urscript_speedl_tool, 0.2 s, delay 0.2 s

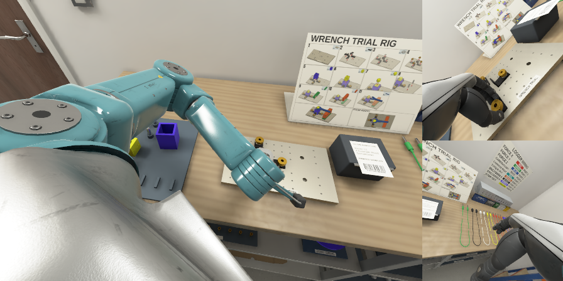R 548 173 21, 0 100 1, 76 -1 64, 96, tips 15 -12 123, 21 106 124, 4 106 125. L 131 476 272, 2 100 5, -33 6 -94, 23, tips 15 -27 124, 24 -65 125, 7 -64 125. Base. Head 50 50. Camera 517, 0 76 65, 100 0 0

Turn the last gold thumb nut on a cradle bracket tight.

speedl(in_tool([0.000, 0.000, 0.000, 0.00, 0.00, 0.00]), a=5) # right
rq_move(0) # right
set_thumb([0.000, 0.000, 0.000]) # right
set_index([0.000, 0.000, 0.000]) # right
set_middle([0.000, 0.000, 0.000]) # right
speedl(in_tool([0.000, -0.004, -0.003, -0.01, 0.06, 1.12]), a=5) # left
rq_move(242) # left
set_thumb([0.008, -0.080, -0.032]) # left
set_index([-0.004, 0.044, -0.017]) # left
set_middle([-0.005, 0.038, -0.018]) # left
set_base([0.000, 0.000, 0.00])
set_head([0.00, 0.00])
